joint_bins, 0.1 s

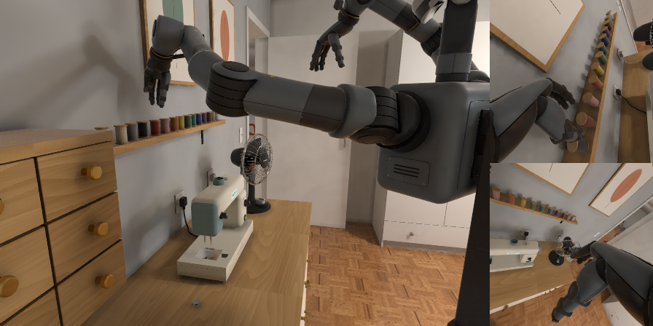R joints 128 60 -72 92 -80 98 -117, 439 -5 681, 0 0 -100, 100 0 0, 96, tips 17 -13 122, 29 106 124, 6 107 125, -18 107 121. L joints 70 85 -41 79 81 -74 9, 654 499 568, 9 10 -99, -100 1 -9, 48, tips 17 -14 124, 27 -79 125, 6 -79 124, -13 -40 67. Torso joints 847. Camera -319 765 585, 84 -50 -22, -51 -86 -1

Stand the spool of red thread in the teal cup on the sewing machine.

128 128 128 128 128 128 128 255 128 128 128 128 128 128 128 128 128 128 128 128 127 127 127 126 127 130 127 128 128 128 128 128 128 128 128 128 128 128 128 128 128
